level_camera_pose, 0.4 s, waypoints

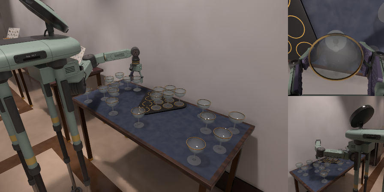R -79 581 1491, 0 100 0, -86 0 51, 87. Base. Camera 714, -1 44 90, 100 3 0
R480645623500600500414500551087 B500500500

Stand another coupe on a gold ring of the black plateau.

R501642615500600500404500527077
